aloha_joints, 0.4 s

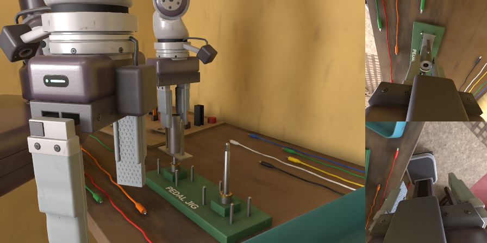R joints -16 -1 23 121 0 37 16, 331 -113 170, 0 0 -100, 0 -100 0, 94. L joints 18 -5 24 135 0 27 123, 273 257 144, 1 0 -100, 63 77 1, 27. Torso joints 712. Base. Camera 470 -338 304, -28 93 -25, 96 29 -1
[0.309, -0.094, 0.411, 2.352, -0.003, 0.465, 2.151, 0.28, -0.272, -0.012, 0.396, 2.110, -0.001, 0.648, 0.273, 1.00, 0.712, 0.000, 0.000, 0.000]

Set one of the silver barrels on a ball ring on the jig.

[0.311, -0.040, 0.472, 2.345, -0.009, 0.354, 2.154, 0.00, -0.273, -0.012, 0.395, 2.109, -0.001, 0.650, 0.274, 1.00, 0.712, 0.000, 0.000, 0.000]
